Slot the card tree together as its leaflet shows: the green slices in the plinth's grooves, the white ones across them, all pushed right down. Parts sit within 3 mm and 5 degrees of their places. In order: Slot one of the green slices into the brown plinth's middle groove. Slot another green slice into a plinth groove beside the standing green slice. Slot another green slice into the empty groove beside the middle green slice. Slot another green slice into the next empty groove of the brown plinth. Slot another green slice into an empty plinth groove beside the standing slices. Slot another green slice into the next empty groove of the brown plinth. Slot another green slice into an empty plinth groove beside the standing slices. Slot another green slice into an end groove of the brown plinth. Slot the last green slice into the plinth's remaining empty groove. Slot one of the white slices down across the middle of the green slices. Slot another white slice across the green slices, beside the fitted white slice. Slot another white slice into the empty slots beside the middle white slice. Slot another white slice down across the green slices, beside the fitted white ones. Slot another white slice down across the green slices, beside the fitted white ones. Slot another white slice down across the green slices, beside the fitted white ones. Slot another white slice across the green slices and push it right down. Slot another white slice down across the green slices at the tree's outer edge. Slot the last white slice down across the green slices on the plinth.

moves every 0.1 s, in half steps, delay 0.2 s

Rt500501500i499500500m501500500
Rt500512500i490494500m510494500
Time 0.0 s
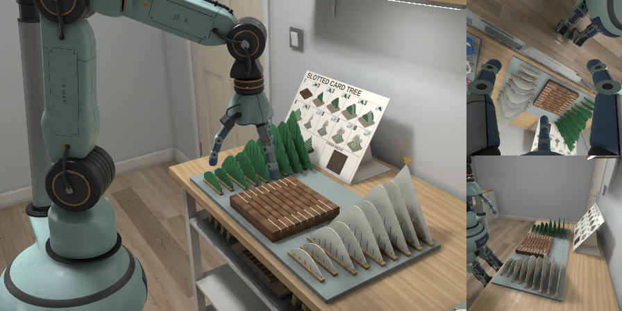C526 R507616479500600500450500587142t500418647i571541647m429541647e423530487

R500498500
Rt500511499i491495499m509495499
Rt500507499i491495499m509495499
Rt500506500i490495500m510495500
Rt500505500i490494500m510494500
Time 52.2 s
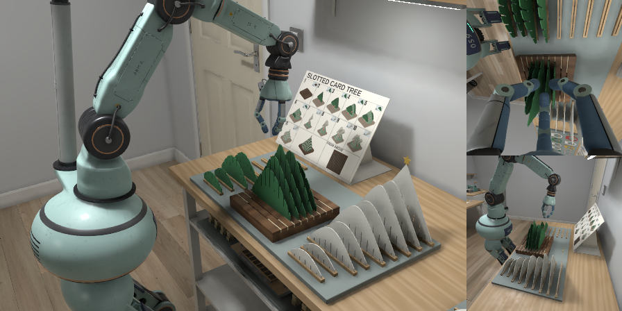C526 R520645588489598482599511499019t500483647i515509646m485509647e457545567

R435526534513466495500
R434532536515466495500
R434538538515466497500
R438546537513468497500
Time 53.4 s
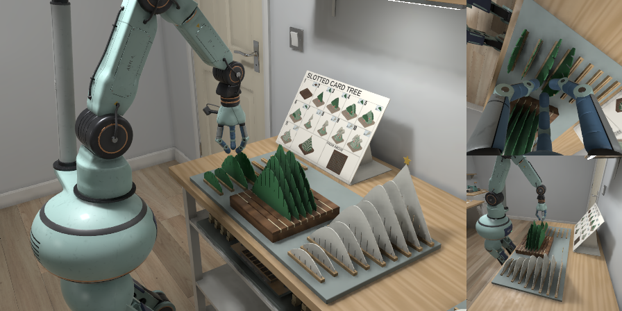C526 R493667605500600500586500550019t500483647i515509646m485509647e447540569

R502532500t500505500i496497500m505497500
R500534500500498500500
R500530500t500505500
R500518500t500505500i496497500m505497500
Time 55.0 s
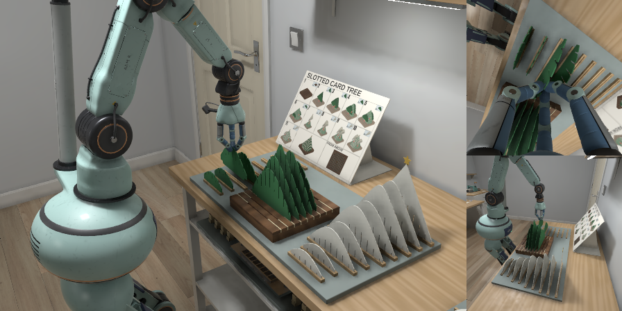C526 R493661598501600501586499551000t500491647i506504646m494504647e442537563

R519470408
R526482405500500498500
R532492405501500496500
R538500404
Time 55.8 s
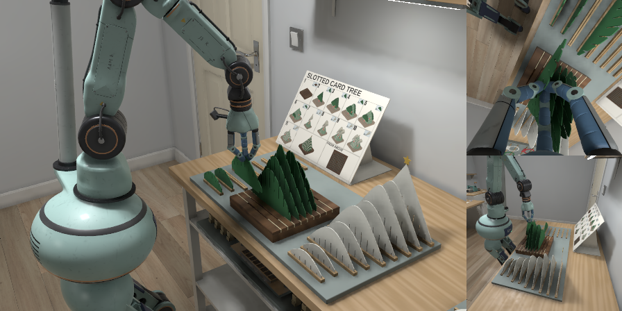C526 R505655558504600504586495551000t500491647i506505646m494504647e439534552

R533532454498500498500
R523530470
R514526483
R510516494
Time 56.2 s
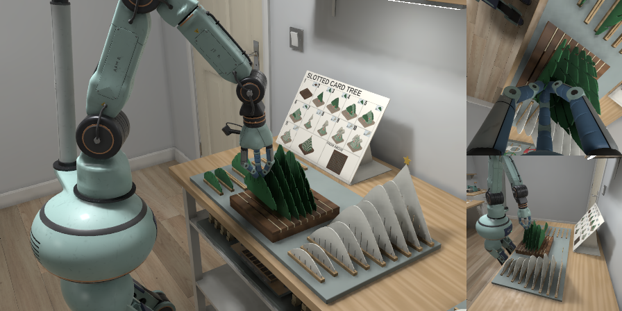C526 R512662547504600505586494551000t500491647i506505646m494504647e449538550

hold
hold
hold
R500504498
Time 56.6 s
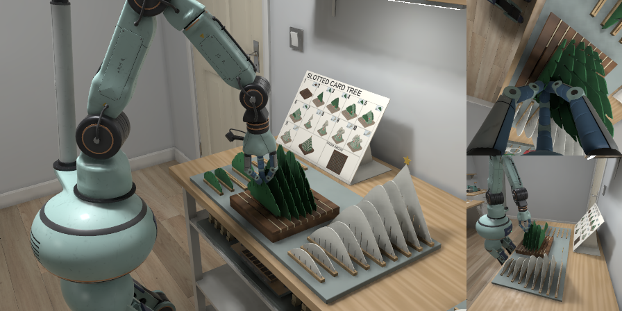C526 R514664546505600504586494551000t500491647i506505646m494504647e451539550

R503508495
R503510497500498500500
R500510498
R498512500
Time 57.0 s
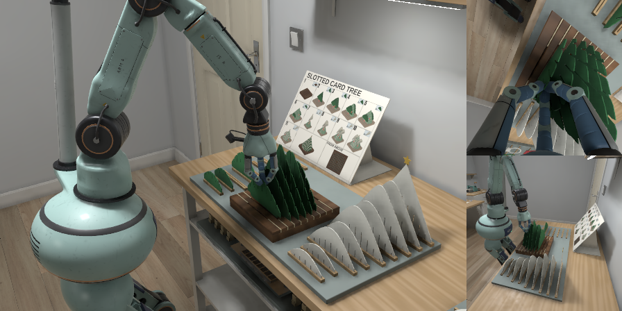C526 R514665546505600504586494551000t500491647i506505646m494504647e452539549

R500512500500500498500t501511495i491494495m512493493
R500508502505500489500
R499504504511500478500
R499504506515502471500
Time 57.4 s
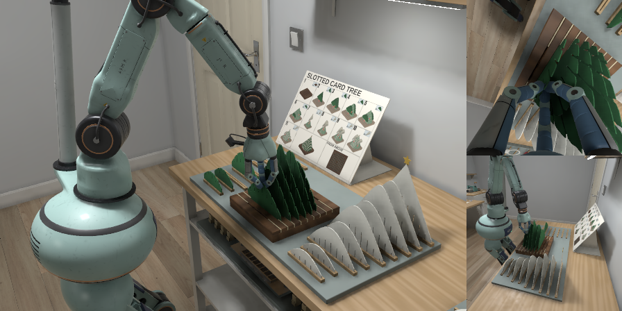C526 R514668546508600506585490552000t500492647i507505646m494505647e453539549

R501504504513502468500
R500504500511500472500t500509495i490492493
R500502500509500479500
R502500500505500489500
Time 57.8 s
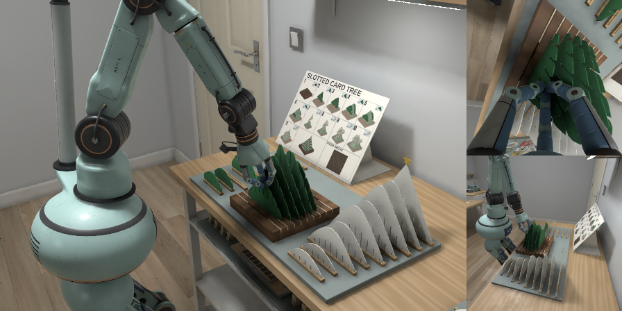C526 R514669547529595515581467549000t500492647i507506647m494506647e449537548

R502500500501500494500
hold
hold
Ri490492493m511491492
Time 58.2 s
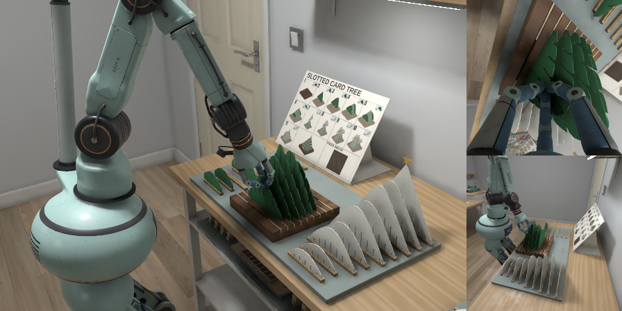C526 R515669547534592517579462548000t500492646i507506647m494506647e448537548

Rt500505497i494494495m507494495
Rt500498499i501499498m499498498
Rt500493500i506501500m493502499
Rt500493500i507502500m492502499
Rt500494501i507502501m492502500
Ri504501501m496502501
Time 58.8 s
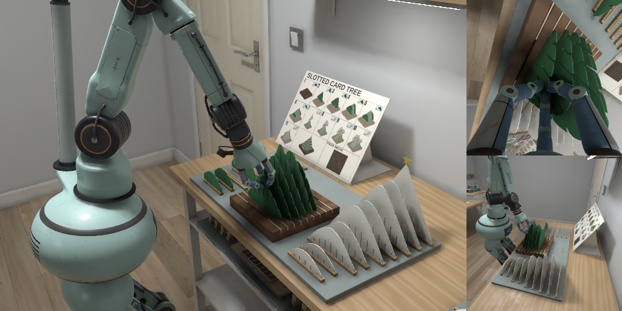C526 R515669547534592517579462548010t500486646i511506646m490506646e448537548

Rt500499500i501500500m499501501
Rt500501500
Ri499500500
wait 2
R500498500
R500490500
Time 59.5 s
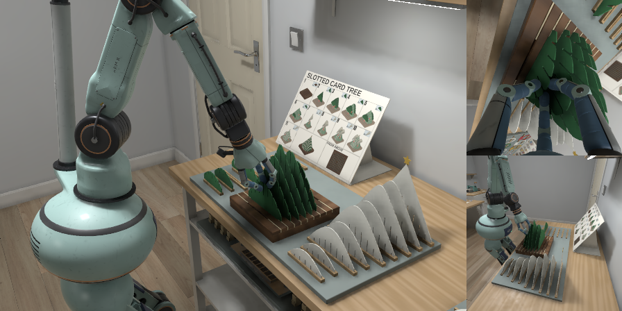C526 R515669547534592517579462548015t500485647i513508647m486508647e448537547

R500482500
R500478500
R497472503500502502500t500498500i502501500m498501500
R488452516499510506500
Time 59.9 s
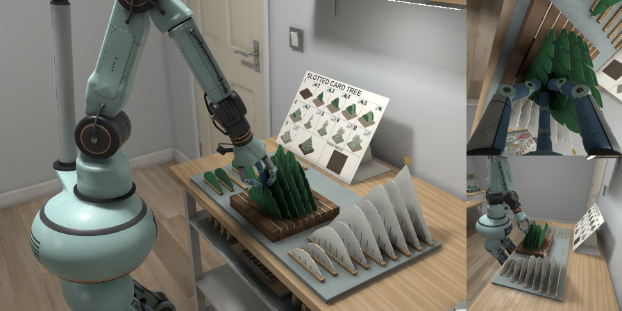C526 R515665547534592517579462548015t500485647i513508647m486508647e445536548

R479436530498520508500t500498500
R473440547496528509500
R474452560495532511500
R479468567497532512500
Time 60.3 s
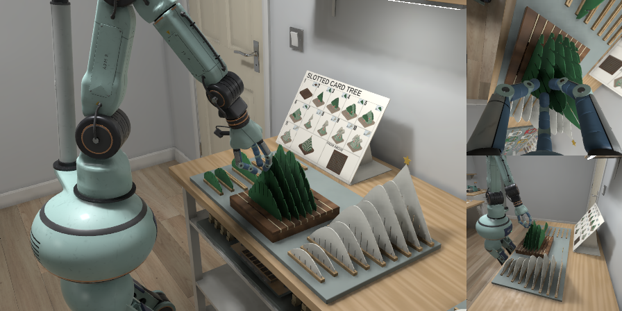C526 R510654553532594511586467538019t500483647i515509647m485509647e431532551

R481480574499534514500
R485490576499536514500
R487498577499538514500
R488504577501538513500
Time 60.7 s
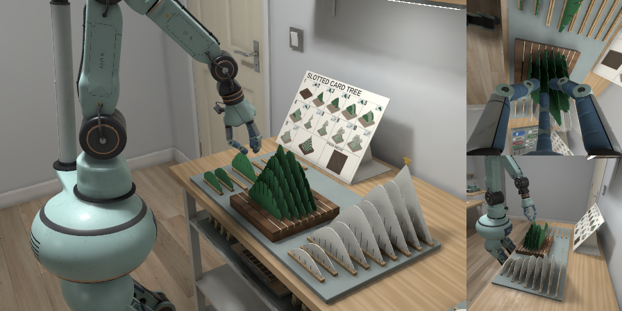C526 R506648569524597501596476515019t500482647i515509647m485509647e427531552

R491510576503536513500
R493516574505536513500
R493520574505536513500
R492528578505536513500
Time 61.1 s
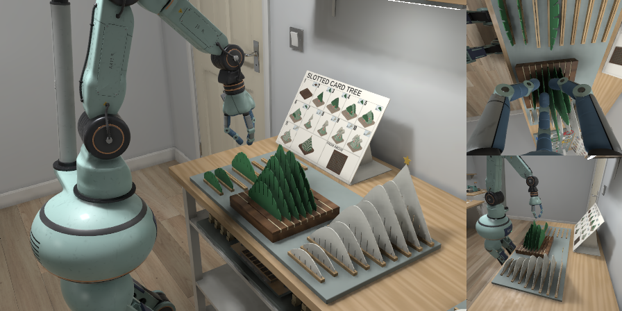C526 R504650586515599497598485488020t500482647i515509647m485509647e435533557

R492536578505536513500
R493544574506534512500
R495550567506528510500
R496548546505522507500
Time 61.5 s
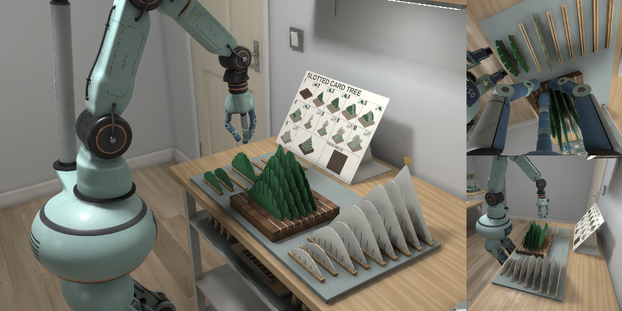C526 R502658602504600497592495462020t500482647i515509647m485509647e445539566

R498542528505516503500
R499526512504508501500
R500512502
hold
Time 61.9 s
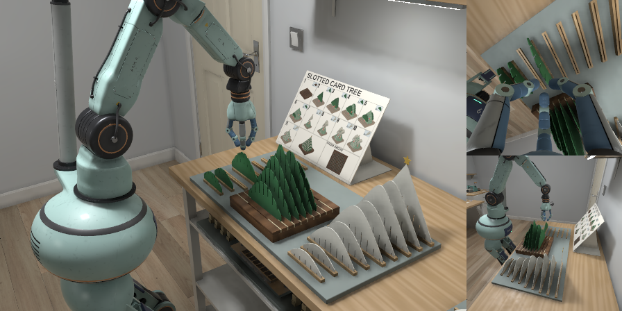C526 R501667610500600500587500451020t500482647i515509647m485509647e451544572

hold
R500514500
R500530500t500505500i495497500m505497500
R500536500
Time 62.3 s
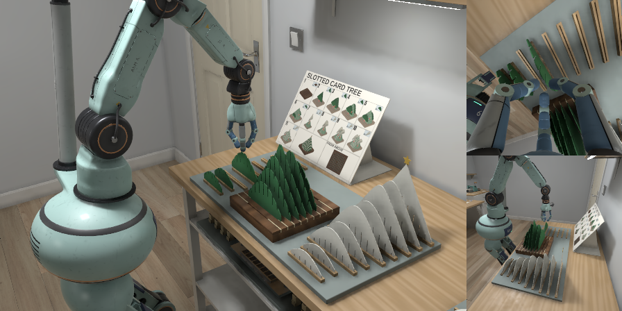C526 R501668610500600500587500451020t500482647i515509647m485509647e452544573

R498530500t500505500
R498518500t500505500i495497500m505497500
Rt500505500i495497500m505497500
Rt500505500i495497500m505497500
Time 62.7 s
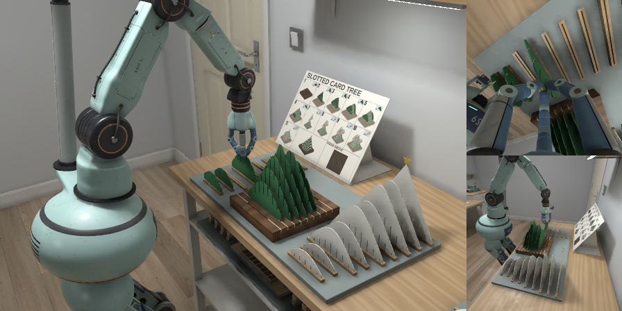C526 R501674610500600500587500451008t500488647i510506647m489506647e455547575

Rt500501499i499500499m506497499
Rt500504498i494497496m505498497
R500498498t500507496i490494493m508496494
R500484498t500509495i486492491m510495492
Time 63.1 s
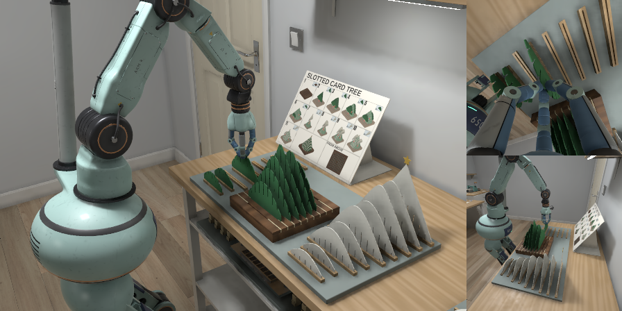C526 R501674610500600500587500451003t500491647i509505648m493504648e455547575

R504468499i487492492
R520454492m510496495
R540444485i488492493
R561444475500500502500
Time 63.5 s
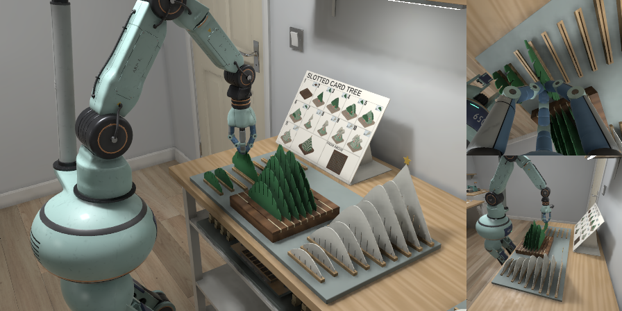C526 R503668609501600500587500451000t500492646i508505646m494503646e453544573

R575452466
R582464457500500502500
R579476448497498503500
R574488437
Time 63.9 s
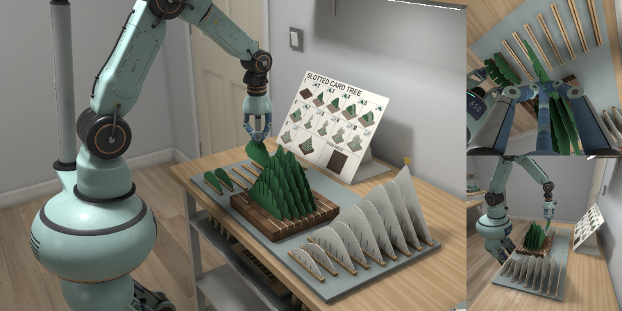C526 R518657602499600500587501451000t500492646i508505647m494503646e456545569

R570496428500500502500
R563500420500500502500
R556504418498498502500
R550508417m510497494
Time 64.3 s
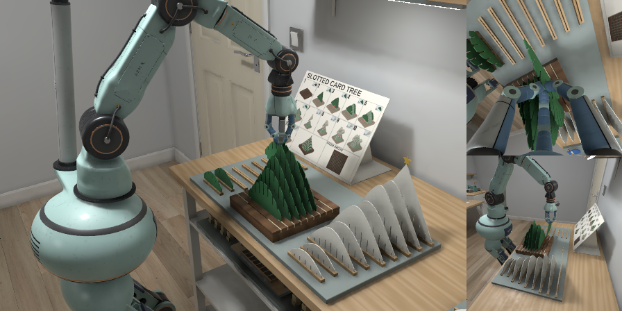C526 R533656586496600499587503451000t500492646i508505647m494503646e464549564

R541512421498500502500
R532518433
R522526450
R511528468
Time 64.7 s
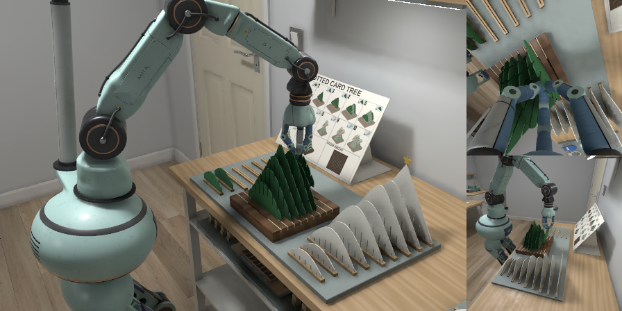C526 R542658569495600498588504452000t500492646i508505647m494503646e471553559

R504526481
R502516492
R500506498i488491493m510498495
hold
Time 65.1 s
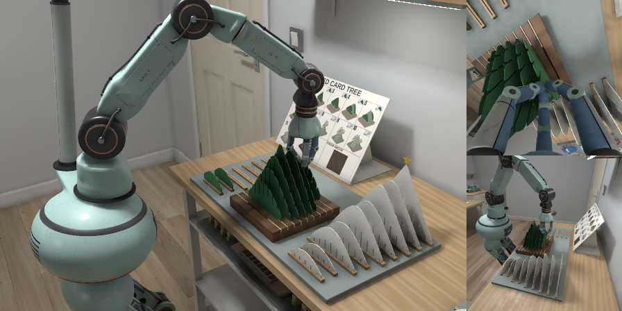C526 R544664564495600498588503452000t500492646i508505647m494503646e474555557

hold
R500506502i488493493m510495494
R501514504500502500500
R502518502
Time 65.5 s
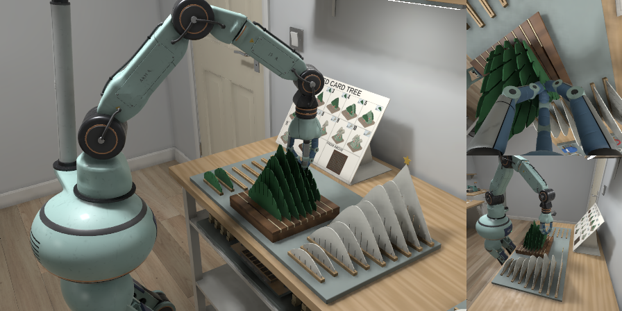C526 R544664564495600498588503452000t500492646i508504647m494503646e474555557

R500516500500500502500
R500510500494500507500
R500504500490500516500
R500504500487500522500
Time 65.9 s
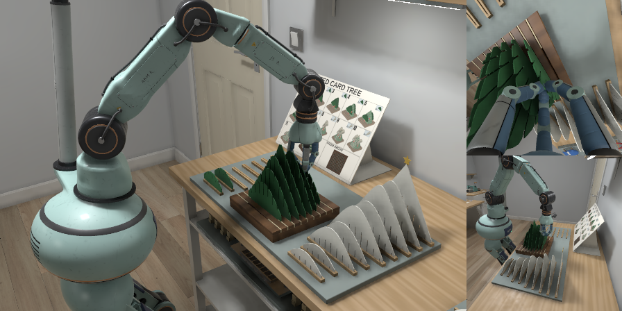C526 R544667564493600496587504451000t500492646i508505647m494503646e476558558

R500504500484500525500
R500504502484500525500
R502506502486500524500
R500504500487500520500
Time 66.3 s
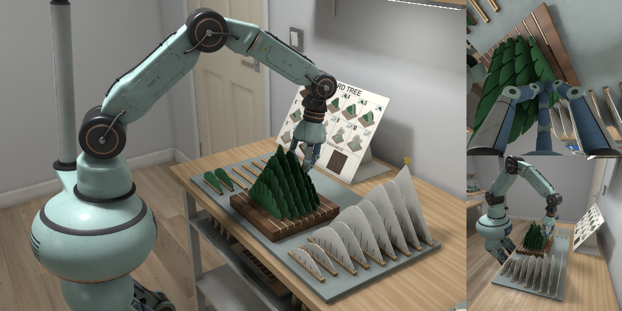C526 R544668564476596486586514450000t500492646i508505647m493503646e483566561

R498504500491500514500
R498502500
hold
hold
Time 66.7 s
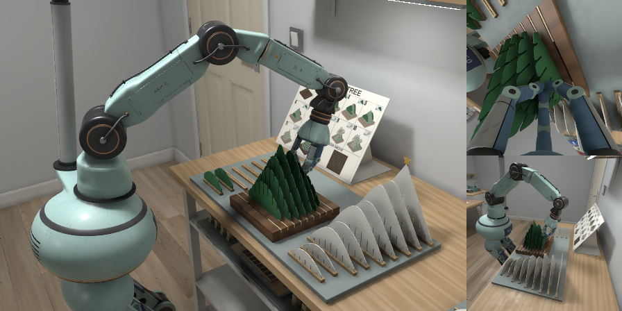C526 R544668564466592480584520449001t500492646i508504647m493503646e488573563

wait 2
Rt500504497i492496495m506498496
Rt500498499i499500498m499502499
Rt500494501i504503500m494505501
Rt500493501i505503500m493506501
Rt500494501i505503501m494506501
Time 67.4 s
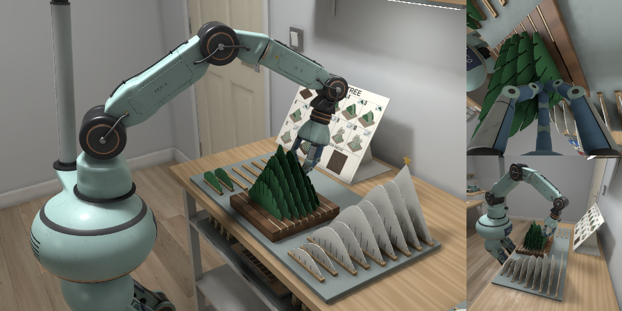C526 R543668564466592480584520449003t500490646i509505646m492503646e488573563

Rt500497500m497503500
Ri501501500m499500500
Rt500501500
Ri499500500
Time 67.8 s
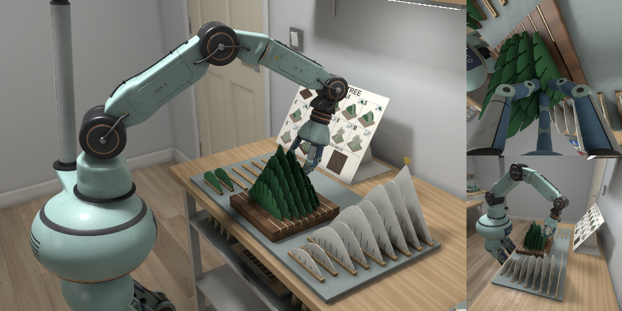C526 R543668564466592480584520449017t500484647i514508647m486508646e488573563

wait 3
R500492500
R500482500
R500476500
R500472502t500498500i502501500m499501500
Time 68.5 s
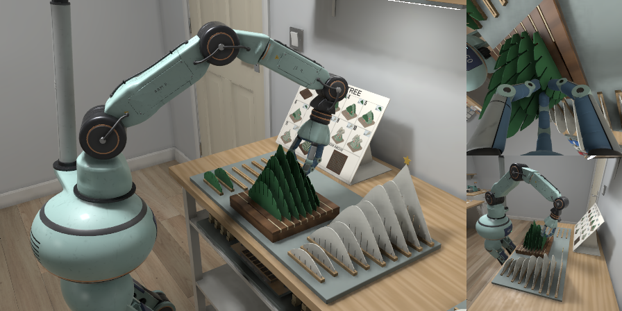C526 R543667564466592480584520449015t500485647i513508647m486508646e487572563

R496456518502492498500
R486442534503484495500t500498500
R464444551506476493500
R443456561508470492500
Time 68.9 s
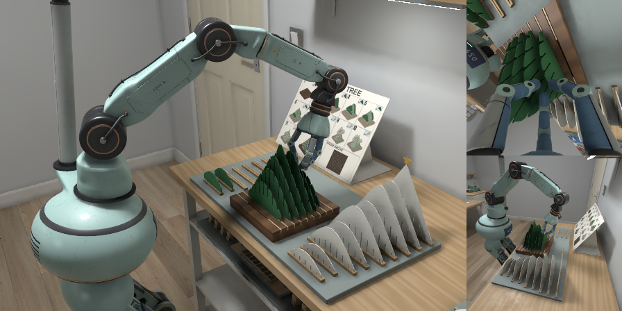C526 R543659567468592479586519453018t500483647i515509647m486508646e483567564

R429476558508468492500
R420492543508468492500
R419502533510468492500
R420508527512468492500
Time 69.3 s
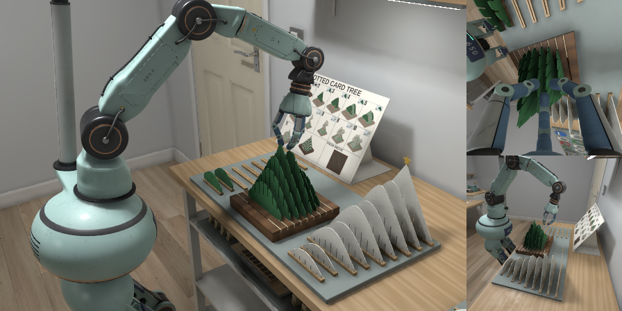C526 R530652579479595478595515474019t500483647i515509647m485509647e467552567

R421514523512468492500
R420516519512468494500
R420518517511468496500
R422522517511470496500
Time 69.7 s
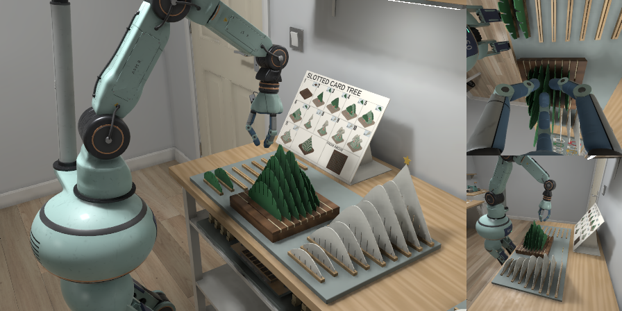C526 R513654585490598482600510500019t500483647i515509647m485509647e453542566

R422526517513468497500
R420530519513468497500
R419538521513468497500
R421546521513470499500
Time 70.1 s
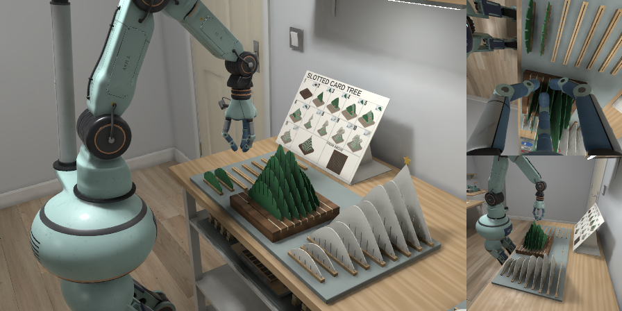C526 R496660589497599489597505524019t500483647i515509647m485509647e442537563

R433548522510474500500
R447550519510478500500
R466544513508486500500
R482536508504490501500
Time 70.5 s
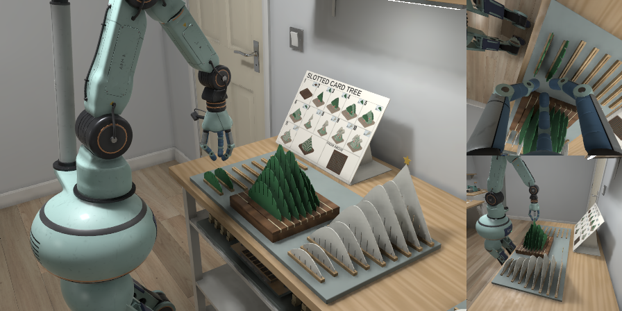C526 R480670594500600497589501545019t500483647i515509647m485509647e440537565

R493520505
R498506502
R500500500502500500500
R500500500
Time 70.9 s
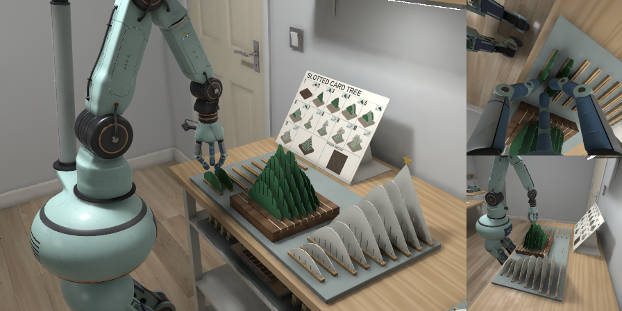C526 R476676595500600500586500551019t500483647i515509647m485509647e443538567

hold
R500502500
R500516500
R500530498t500505500i496497500m504497500
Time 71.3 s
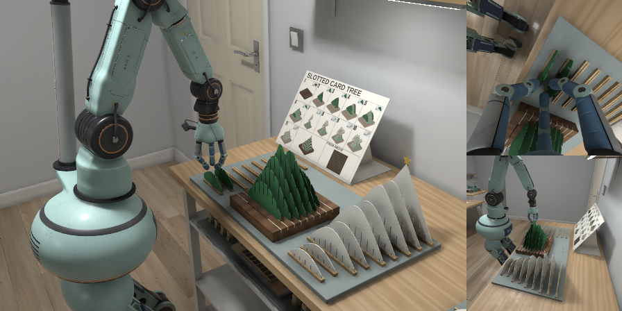C526 R476676595500600500586500551019t500483647i515509647m485509647e443538567

R500534498
R500530498t500505500i495497500m504497500
R500518500t500505500i495497500m505498500
R500506500t500505500i495497500m505498500
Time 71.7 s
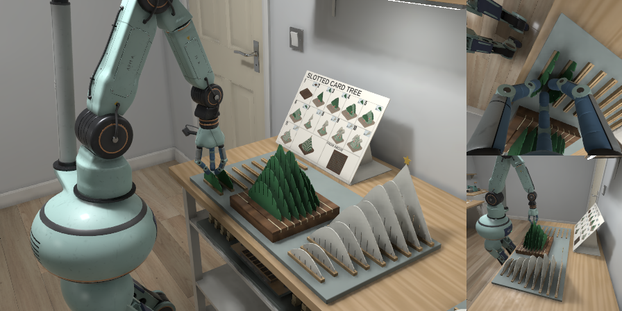C526 R476682595500600500586500551012t500487647i512507647m488507647e448542571

Rt500505500i495497500m505498500
Rt500500499i494497499m501499499
Rt500503498i496497498m503497498
R500498500t500507496i493495495m506495495
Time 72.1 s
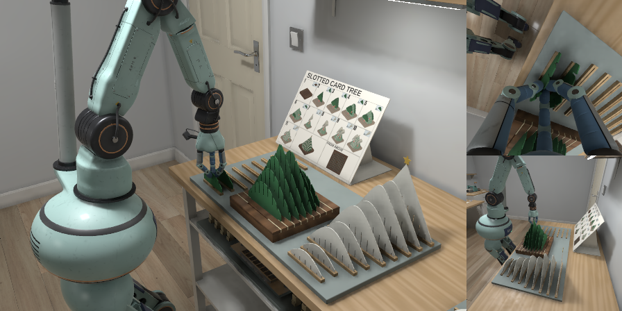C526 R476684595500600500586500551004t500490648i508505648m492506647e449542572

R500484500t500511495i491494493m510493494
R503468495i491493493m511493493
R512456476m510493494
R525450452
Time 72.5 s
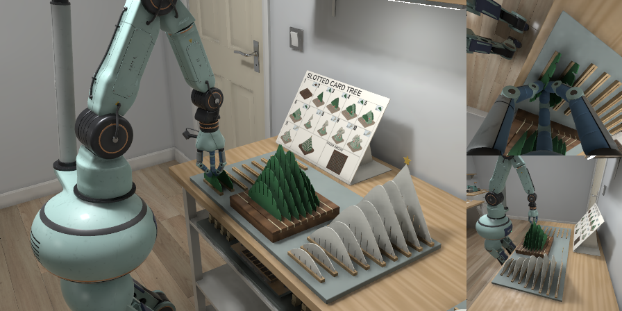C526 R476681595500600500586500551000t500491646i506505646m493505646e446540569

R536456430500500498500
R545464418501500496500
R549472413501500496500
R551478411501500496500
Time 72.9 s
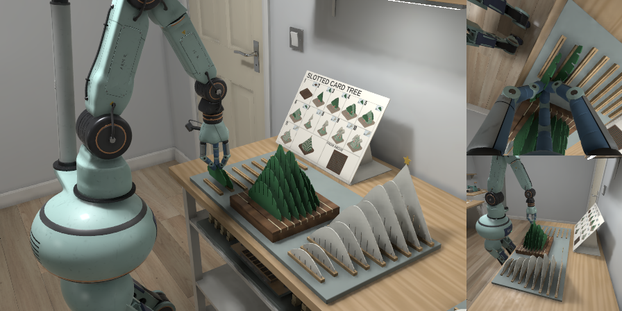C526 R482671583501600501586499551000t500491646i506504646m494504646e440535559

R554484408501500496500
R556488408501500494500
R557498412499500494500
R559508419499500496500
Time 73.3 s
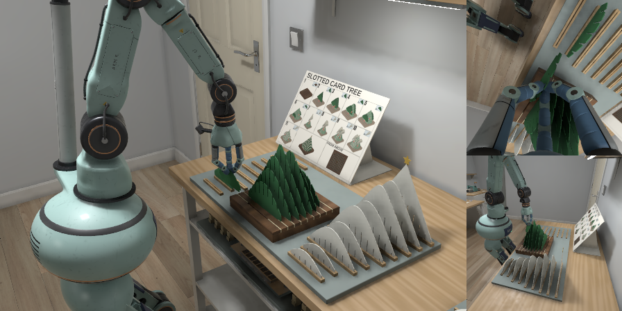C526 R494667564504600503586495551000t500491646i506504646m494504646e440535554

R552518434499500496500
R543524448
R532526468
R522526483
